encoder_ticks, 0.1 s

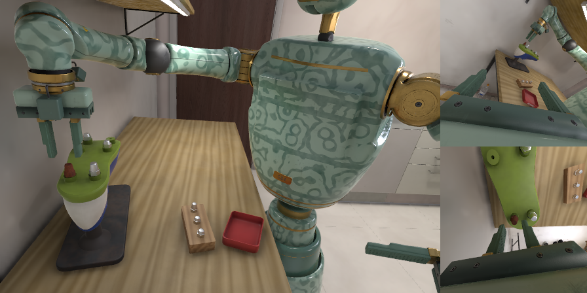R joints 101 22 -79 48 -141 125 105, 639 -234 261, 1 -1 -100, -83 55 -1, 34. L joints 4 65 -5 101 -51 64 -82, 457 302 202, 39 -91 -15, -81 -42 40, 110. Torso joints 318. Base. Camera 780 278 497, -70 -59 -41, -67 74 8
3195,2294,1146,2592,449,3470,3248,34,2091,2793,1994,3197,1466,2773,1120,110,318,0,0,2048

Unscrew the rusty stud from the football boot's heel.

3180,2295,1152,2595,451,3458,3257,34,2091,2793,1994,3197,1466,2773,1120,110,318,0,0,2048
